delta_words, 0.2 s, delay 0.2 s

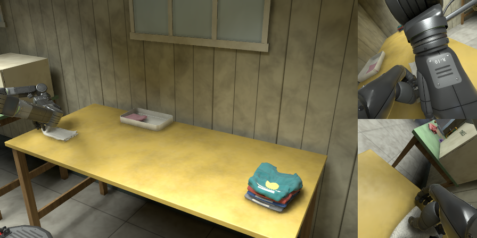R -886 875 1942, 17 98 9, -80 8 60, 47, tips 15 16 125, 21 78 125, 4 78 125, -12 78 122, -28 80 109. L -817 846 1971, -2 98 -19, -87 7 48, 0, tips 16 -38 124, 22 -53 126, 2 -49 125, -13 -47 122, -28 -49 109. Base. Camera 905, -1 39 92, 100 2 0

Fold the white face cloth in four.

R right 1 down 5 away 3 tipnear 4 tipright 6 open 1t500500500i500501499m500500500r500500500l500501500 L right 0 tipnear 1 tipleft 1t506459476i496528486m503511495r500500500l500500500 B500500500
